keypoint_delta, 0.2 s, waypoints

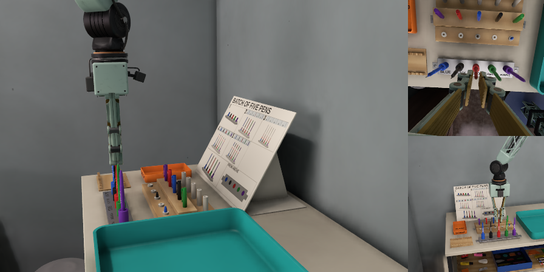R -235 264 1000, 0 100 0, 22 0 -97, 15. Camera 1223, 0 21 98, 100 1 0

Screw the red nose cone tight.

R500500500497499499502499500
